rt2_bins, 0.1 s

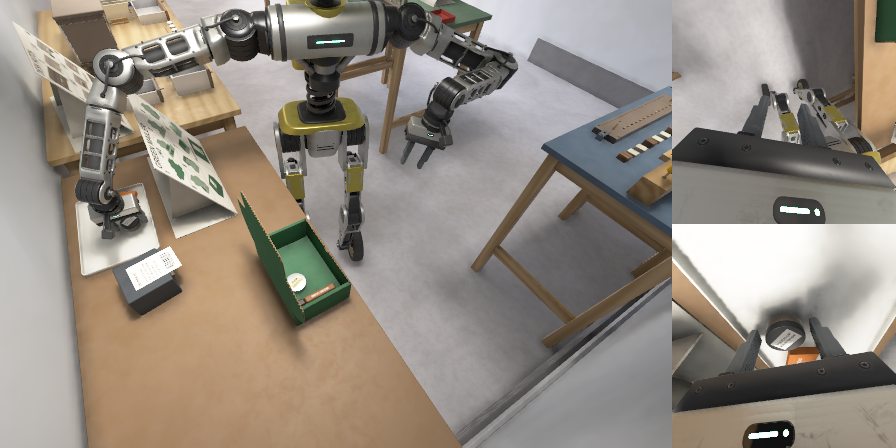R 245 -632 23, -30 -8 -95, 25 -97 0, 68. L 307 204 191, 1 -24 -97, -28 -93 23, 41. Base. Camera 960 -174 806, -60 15 -79, 20 98 3

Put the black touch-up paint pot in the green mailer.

0 128 128 128 128 128 128 98 128 128 128 128 128 128 161 128 128 128
